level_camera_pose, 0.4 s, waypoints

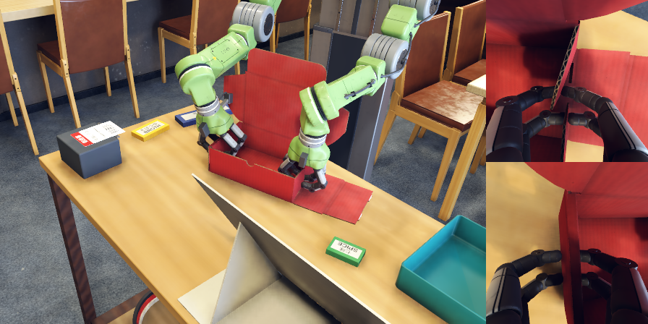R -19 650 1014, 30 94 17, 84 -18 -52, 10, tips 19 -14 127, 18 13 128, -18 12 127, -18 -14 127. L 172 662 900, -1 98 21, 90 10 -43, 0, tips 17 -3 139, 18 -17 133, -18 -8 123, -18 9 123. Base. Camera 672, 2 56 83, 100 -4 0
R495663503530594517584482448010t500500500i500500500m500500500r500500500 L543666475499598521590510457000t500500500i500500500m500500500r500500500 B500500500

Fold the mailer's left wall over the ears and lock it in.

R495662503536592513581476447010i500499499m500500499r500501500 L543667475499598522590510457000t501487491i500512495m500508495r500491495
